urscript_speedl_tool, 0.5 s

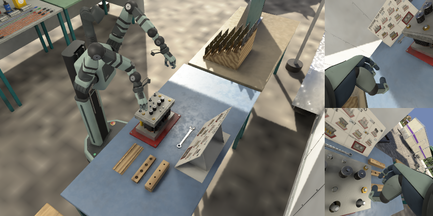R -128 1169 1072, 0 100 0, 36 0 -93, 14, tips 14 21 91, 14 58 92, 5 36 62, -8 34 55. L 38 1147 1437, 0 100 0, -82 0 57, 14, tips 14 -21 90, 14 -59 91, 5 -36 62, -8 -34 56. Base. Camera 1428, -1 74 68, 100 1 0

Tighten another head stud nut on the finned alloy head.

speedl(in_tool([0.015, 0.026, 0.017, 0.00, 0.01, -0.68]), a=5) # right
rq_move(210) # right
set_thumb([0.000, 0.000, 0.000]) # right
set_index([0.000, 0.000, 0.000]) # right
set_middle([0.000, 0.000, 0.000]) # right
set_ring([0.000, 0.000, 0.000]) # right
speedl(in_tool([0.001, 0.000, 0.000, 0.00, 0.00, 0.00]), a=5) # left
rq_move(212) # left
set_thumb([0.000, 0.000, 0.000]) # left
set_index([0.000, 0.000, 0.000]) # left
set_middle([0.000, 0.000, 0.000]) # left
set_ring([0.000, 0.000, 0.000]) # left
set_base([0.000, 0.000, 0.000])
